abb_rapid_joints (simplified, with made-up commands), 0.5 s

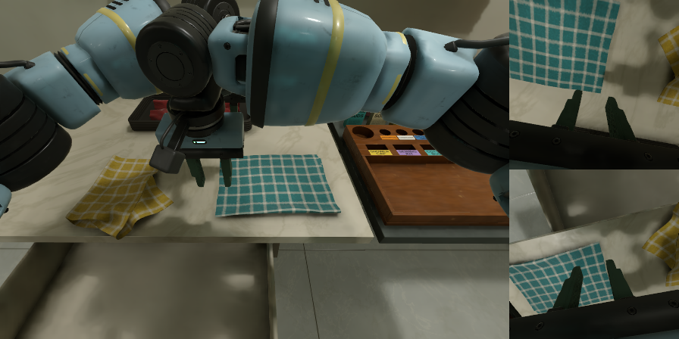R joints 136 1 -88 84 98 -94 83, 486 71 922, 7 -1 -100, 0 100 -1, 36. L joints 129 8 -80 55 -92 102 -133, 639 69 923, 0 0 -100, 0 100 0, 36. Torso joints 299. Base. Head 0 45. Camera 228 1 1202, 71 0 -71, 0 -100 0
T_ROB_R: MoveAbsJ [135.9,1.1,-87.5,83.8,97.6,-94.0,83.4], v10, fine, tool0;
T_ROB_R: g_MoveTo 36.1;
T_ROB_L: MoveAbsJ [129.2,8.1,-80.0,55.1,-91.7,101.8,-132.8], v10, fine, tool0;
T_ROB_L: g_MoveTo 36.5;
Set_torso [298.9];
Set_base [0.0,0.0,0.0];
Set_head [0.0,44.9];

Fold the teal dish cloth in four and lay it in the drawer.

T_ROB_R: MoveAbsJ [135.9,1.1,-87.5,84.0,97.6,-94.0,83.5], v200, fine, tool0;
T_ROB_L: MoveAbsJ [129.2,8.2,-80.0,55.3,-91.7,101.8,-132.7], v200, fine, tool0;
Set_base [1.2,-84.1,-0.1];
